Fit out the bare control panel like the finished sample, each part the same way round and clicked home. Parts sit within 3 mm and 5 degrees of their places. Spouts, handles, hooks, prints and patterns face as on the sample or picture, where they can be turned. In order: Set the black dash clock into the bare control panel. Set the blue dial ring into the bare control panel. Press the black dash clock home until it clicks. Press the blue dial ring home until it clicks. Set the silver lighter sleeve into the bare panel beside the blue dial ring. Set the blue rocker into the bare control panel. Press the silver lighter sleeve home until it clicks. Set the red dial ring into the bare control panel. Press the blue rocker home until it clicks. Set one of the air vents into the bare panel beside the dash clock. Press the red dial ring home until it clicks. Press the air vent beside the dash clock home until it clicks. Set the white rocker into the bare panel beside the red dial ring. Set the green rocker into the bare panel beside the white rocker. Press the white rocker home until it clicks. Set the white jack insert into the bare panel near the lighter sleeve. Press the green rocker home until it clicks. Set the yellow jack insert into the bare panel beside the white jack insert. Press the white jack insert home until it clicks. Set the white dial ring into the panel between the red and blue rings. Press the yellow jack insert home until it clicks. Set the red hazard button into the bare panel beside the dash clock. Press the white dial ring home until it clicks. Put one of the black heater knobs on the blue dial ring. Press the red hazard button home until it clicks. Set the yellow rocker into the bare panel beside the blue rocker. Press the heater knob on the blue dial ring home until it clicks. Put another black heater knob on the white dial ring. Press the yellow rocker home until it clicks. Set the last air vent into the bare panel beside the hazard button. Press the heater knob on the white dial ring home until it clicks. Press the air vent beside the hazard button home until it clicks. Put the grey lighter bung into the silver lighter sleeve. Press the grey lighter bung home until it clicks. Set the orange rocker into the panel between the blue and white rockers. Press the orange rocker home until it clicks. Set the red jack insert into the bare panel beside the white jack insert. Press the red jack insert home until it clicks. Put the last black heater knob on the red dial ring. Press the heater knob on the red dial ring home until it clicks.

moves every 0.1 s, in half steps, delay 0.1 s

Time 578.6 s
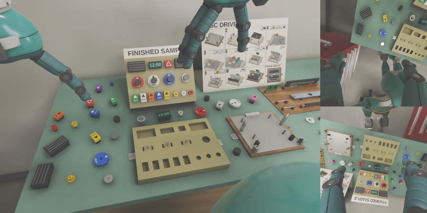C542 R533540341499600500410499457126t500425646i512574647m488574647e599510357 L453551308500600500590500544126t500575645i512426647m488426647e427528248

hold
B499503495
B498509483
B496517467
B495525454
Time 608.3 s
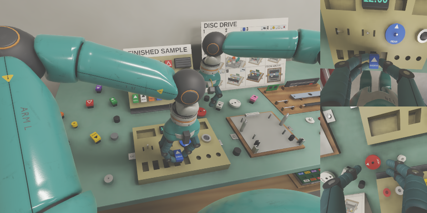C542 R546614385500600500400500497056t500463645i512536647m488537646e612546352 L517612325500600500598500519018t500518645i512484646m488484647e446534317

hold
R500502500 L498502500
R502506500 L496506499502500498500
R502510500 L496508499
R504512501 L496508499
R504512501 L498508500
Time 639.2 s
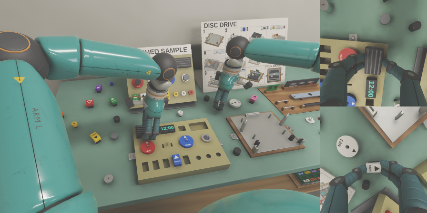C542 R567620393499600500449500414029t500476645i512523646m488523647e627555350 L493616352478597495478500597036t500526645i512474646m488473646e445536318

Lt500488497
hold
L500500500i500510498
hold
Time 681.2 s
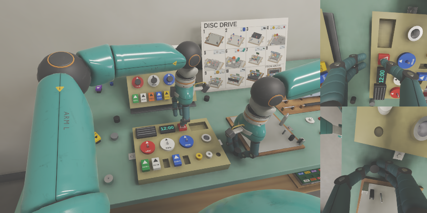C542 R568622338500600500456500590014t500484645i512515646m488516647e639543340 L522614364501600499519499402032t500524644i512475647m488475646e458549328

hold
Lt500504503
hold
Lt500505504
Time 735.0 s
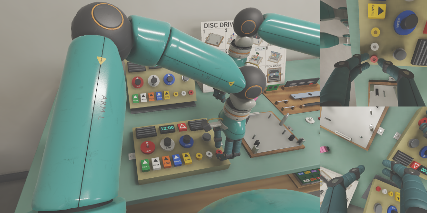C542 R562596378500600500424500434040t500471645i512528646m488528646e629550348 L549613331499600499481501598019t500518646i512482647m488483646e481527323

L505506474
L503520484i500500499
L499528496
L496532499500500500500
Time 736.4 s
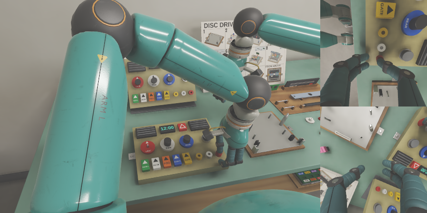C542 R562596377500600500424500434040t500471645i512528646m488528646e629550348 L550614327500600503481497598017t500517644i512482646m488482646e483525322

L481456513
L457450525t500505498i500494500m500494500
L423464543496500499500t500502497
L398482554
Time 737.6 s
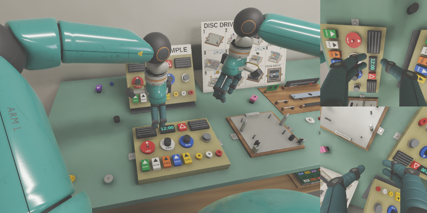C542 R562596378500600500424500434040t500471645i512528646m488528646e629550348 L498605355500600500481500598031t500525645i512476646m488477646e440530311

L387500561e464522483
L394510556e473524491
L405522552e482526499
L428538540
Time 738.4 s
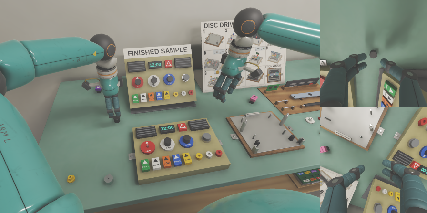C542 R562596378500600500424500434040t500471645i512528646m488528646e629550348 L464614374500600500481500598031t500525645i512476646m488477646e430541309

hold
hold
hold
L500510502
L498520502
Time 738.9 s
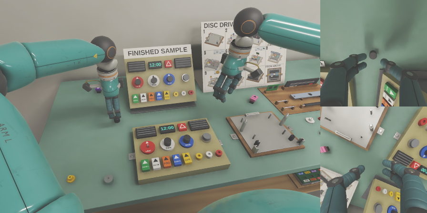C542 R562596378500600500424500434040t500471645i512528646m488528646e629550348 L464615374500600500481500598031t500525645i512476646m488477646e430541309

L498530500
L500532500t500496500i500504500m500504500
L500530500t500495500
L500522500i500504500m500504500
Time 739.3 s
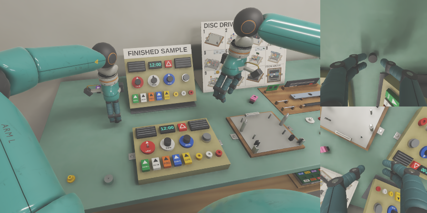C542 R562596378500600500424500434040t500471645i512528646m488528646e629550348 L464620374500600500481500598030t500524645i512477646m488477646e430543310

L500512500t500495500i500504500m500504500
Lt500495500i500504500m500504500
Lt500495500i500504500m500504500
Lt500495500i500504500m500504500
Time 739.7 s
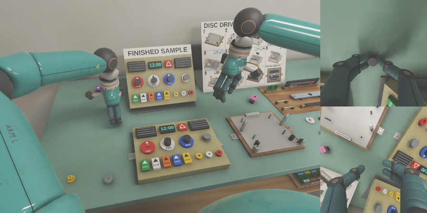C542 R562596378500600500424500434040t500471645i512528646m488528646e629550348 L464623374500600500481500598019t500518645i512482646m488482646e430545310

Lt500499500i500501500m500501500
Lt500496498i500503499m500503499
L500496500t500493497i500505498m500505498
L500474500t500490496i500507497m500507497
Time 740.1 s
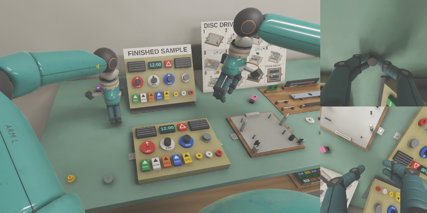C542 R562596378500600500424500434040t500471645i512528646m488528646e629550348 L464623374500600500481500598016t500516646i512483647m488483647e430545310

L505448495498500500500
L518430481i500507498m500507498e501460482
L533424463
L552444440
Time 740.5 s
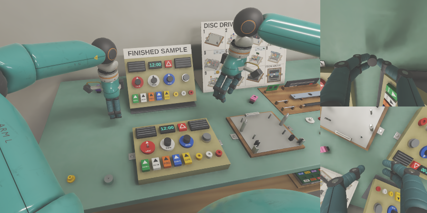C542 R562596378500600500424500434040t500471645i512528646m488528646e629550348 L465614372500600499481501598014t500515645i512484646m488484646e430540308

L565472423
L573492414
L576498410
L575502412498502500500e509476494
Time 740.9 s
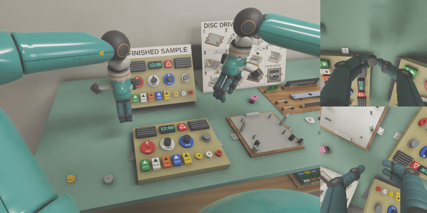C542 R562596378500600500425500434040t500471645i512528646m488528646e629550348 L478606357500600500481500598014t500515645i512484646m488484646e429533303

L570506419
L552514438
L534518459
L516514481
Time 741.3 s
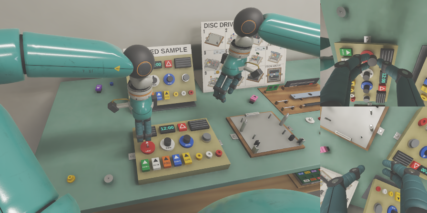C542 R562596378500600500424500434040t500471645i512528646m488528646e629550348 L492607340499600499481500598014t500515645i512484646m488484646e431529303

hold
hold
L500498500
hold
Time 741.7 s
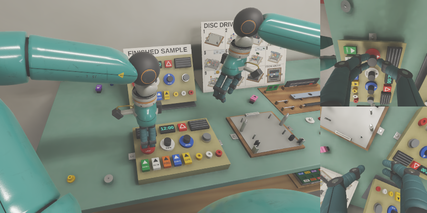C542 R562596378500600500425500434040t500471645i512528646m488528646e629550348 L494609337500600499481501598014t500515645i512484646m488484646e432529304

L500500500
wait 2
L500502500
L502506500
L504510501498500498500
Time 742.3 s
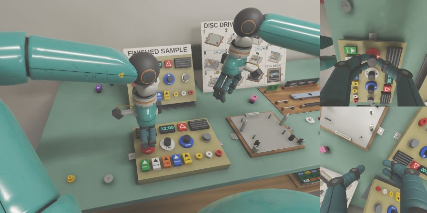C542 R562596378500600500424500434040t500471645i512528646m488528646e629550348 L495609337500600499481501598014t500515645i512484646m488484646e432529304

L502512500
L500510500
L500508500
L500508500
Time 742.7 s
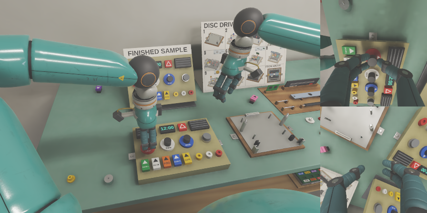C542 R562596378500600500424500434040t500471645i512528646m488528646e629550348 L495611337501600498481502598014t500515645i512484646m488484646e432531305

L500508500
L500506500t500493497i500506498m500506498
L500504500t500497499i500502499m500502499
L500504500t500501500i500499500m500499500
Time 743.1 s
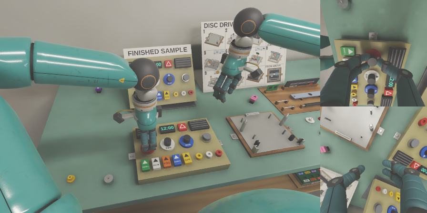C542 R562596378500600500424500434040t500471645i512528646m488528646e629550348 L495613337501600498481502598014t500515645i512484646m488484646e432531305

Lt500502500i500498500m500498500
Lt500503500i500497500m500497500
hold
Lt500502500i500498500m500498500
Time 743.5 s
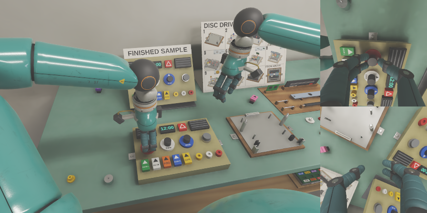C542 R562596378500600500424500434040t500471645i512528646m488528646e629550348 L495613337501600498481502598020t500518645i512481646m488482646e432532305

Lt500502500i500499500
L500490500t500502500
L500480500
L501476494502500500500
L503480486
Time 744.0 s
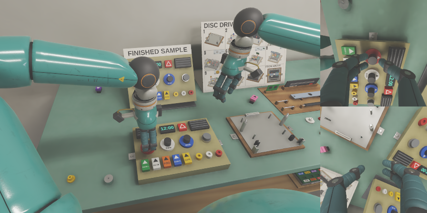C542 R562596378500600500424500434040t500471645i512528646m488528646e629550348 L495611337501600498481502598023t500520645i512480647m488480647e432531305

L505490474502500502500e500482488
L506498469
L504512476502500500500
L502522490
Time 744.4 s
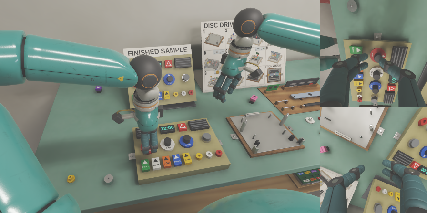C542 R562596378500600500425500434040t500471645i512528646m488528646e629550348 L496609333500600500481500598024t500521645i512480647m488480647e432528302

L498526498
L498530498
L499532496t500503502
hold
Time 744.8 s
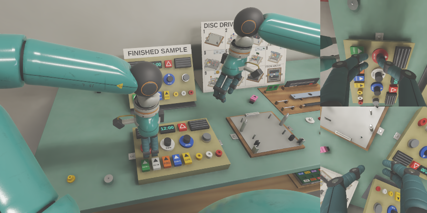C542 R562596377500600500424500434040t500471645i512528646m488528646e629550348 L496611332500600503481497598021t500518643i512480647m488480647e431529303

Lt500505504
Lt500506504
Lt500506505
Lt500507505
L499526496
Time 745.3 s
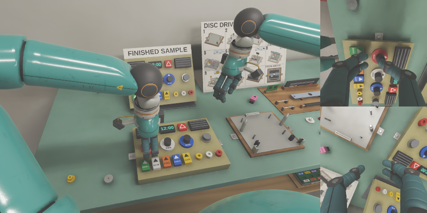C542 R562596377500600500424500434040t500471645i512528646m488528646e629550348 L496611332500600504481496598021t500518643i512480647m488480647e431529302

L498512498496500499500t500508505
L500492500500500500500
L498466502t500508504
L494440499496500499500t500505500i500499500m500498500
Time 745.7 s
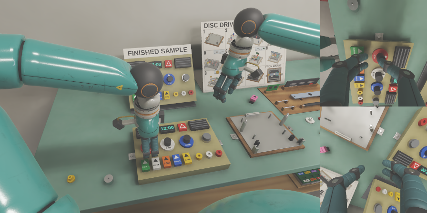C542 R562596378500600500424500434040t500471645i512528646m488528646e629550348 L496610332499600505481495598025t500522647i512480647m488480647e431528302

L472428485494500499500t500506497i500492500m500491500e469494460
L447428470t500504497e447514444
L421454457496500499500i500493500e430532426
L406484448496500501500
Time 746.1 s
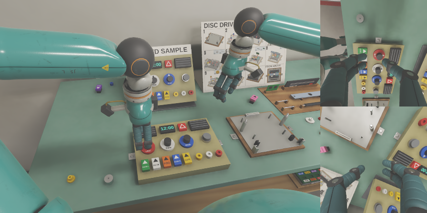C542 R563596378500600500424500434040t500471645i512528646m488528646e629550348 L490596329500600503481497598038t500529646i512475647m488474647e424528293

L421506455
L445518467
L470516484498500500500
hold
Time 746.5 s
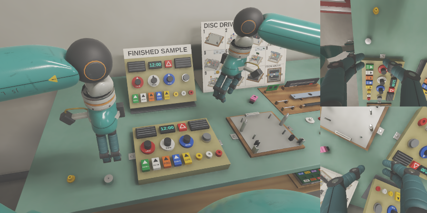C542 R562596378500600500425500434040t500471645i512528646m488528646e629550348 L474595319500600501481499598042t500530646i512471647m488471647e412535277

L500502500
hold
hold
hold
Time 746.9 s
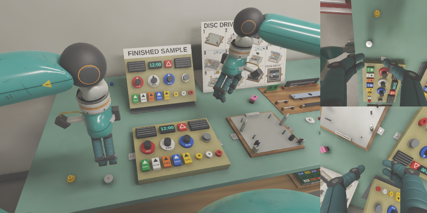C542 R562596378500600500424500434040t500471645i512528646m488528646e629550348 L472596319500600500481500598042t500530646i512471647m488471647e411536276

hold
hold
hold
hold
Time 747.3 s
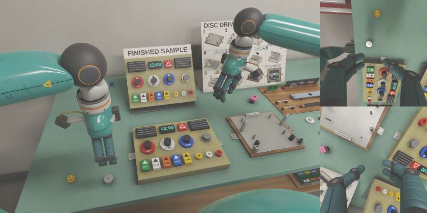C542 R562596378500600500424500434040t500471645i512528646m488528646e629550348 L472596319500600500481500598042t500530646i512471647m488471647e411536276

hold
hold
hold
hold
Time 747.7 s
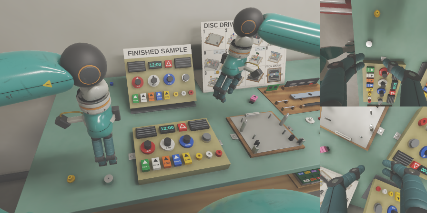C542 R562596378500600500424500434040t500471645i512528646m488528646e629550348 L472596319500600500481500598042t500530646i512471647m488471647e411536276

done
